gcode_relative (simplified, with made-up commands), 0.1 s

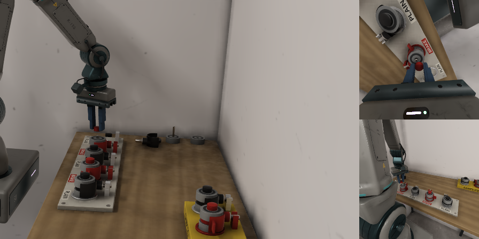R 343 214 96, 6 13 -99, -91 41 0, 21. Camera 534 -1404 543, 4 97 -24, 100 -2 8

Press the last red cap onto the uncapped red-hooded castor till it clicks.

G91 G1 X1.4 Y-4.7 Z-3.5 A0.0 B0.0 C0.0 S0.0
